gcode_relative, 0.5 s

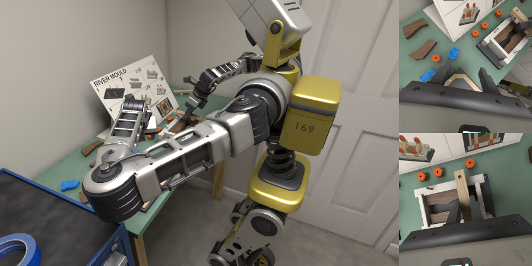R 417 -140 86, 45 3 -89, 8 -100 0, 21. L 427 156 135, 38 -45 -81, -77 -64 0, 65. Base. Camera -71 671 614, 39 -74 -55, -88 -48 2

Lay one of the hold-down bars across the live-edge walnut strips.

T1 G91 G1 X-0.2 Y0.1 Z-7.9 A0.0 B0.0 C0.0 S0.5
